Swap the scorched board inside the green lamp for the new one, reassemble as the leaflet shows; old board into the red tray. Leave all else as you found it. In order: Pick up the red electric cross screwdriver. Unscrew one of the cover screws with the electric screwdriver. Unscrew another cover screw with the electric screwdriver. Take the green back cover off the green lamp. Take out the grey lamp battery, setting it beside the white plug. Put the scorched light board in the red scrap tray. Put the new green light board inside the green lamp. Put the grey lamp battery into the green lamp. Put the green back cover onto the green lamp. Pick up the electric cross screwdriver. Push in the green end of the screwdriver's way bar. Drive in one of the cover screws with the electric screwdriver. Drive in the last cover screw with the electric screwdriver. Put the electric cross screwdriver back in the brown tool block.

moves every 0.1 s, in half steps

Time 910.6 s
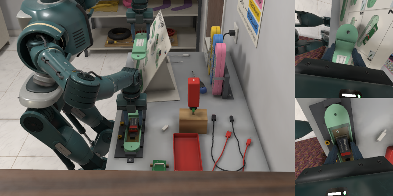C535 R476708502500600500600500496042e448624438 L484657589500600500600500495052e473613662

R500500500500500500460
R500500500500500500460
hold
hold
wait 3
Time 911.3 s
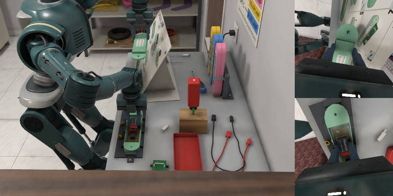C535 R476708502500600500600500496029e448624438 L484657589500600500600500495052e473613662

R500490500
R502482499
R511474494
R524470489
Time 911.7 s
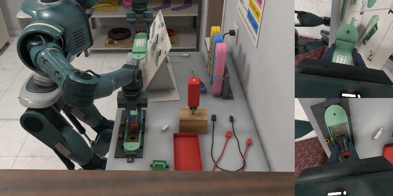C535 R478704501500600500600500496029e447623438 L484657589500600500600500495052e473613662

R548480477
R571494467
R578506464e513494510
R572512466
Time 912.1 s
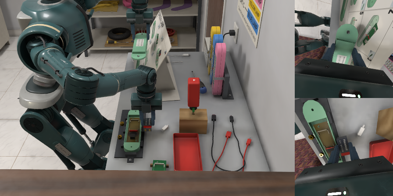C535 R492704494500600500600500496029e448621439 L484657589500600500600500495052e473613662

R548528477
R521542491
R505542496
R502528499
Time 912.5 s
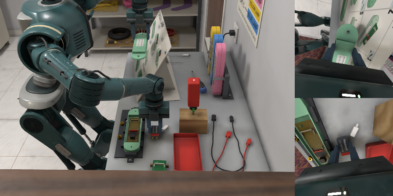C535 R497711492500600500600500496029e451624441 L484657589500600500600500495052e473614661

R500514500
hold
hold
R500500500500500500510
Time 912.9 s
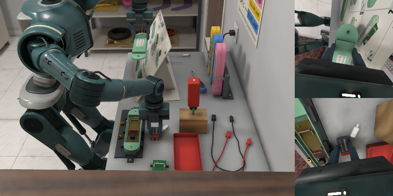C535 R496712492500600500600500496029e452625441 L484657589500600500600500495052e473614661

hold
hold
hold
R500498500
R500488500
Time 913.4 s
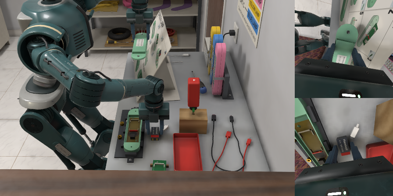C535 R496712492500600500600500496039e452625441 L484657589500600500600500495052e473614661

R498474501
R494464499
R483462495500500500488
R458472485
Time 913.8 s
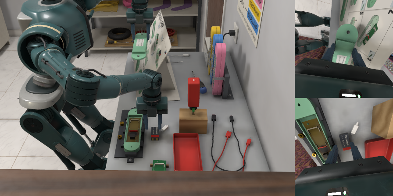C535 R494705491501600500600499496035e449622439 L484657589500600500600500495052e473614661

R432486475
R421496471
R425504473
R445516482
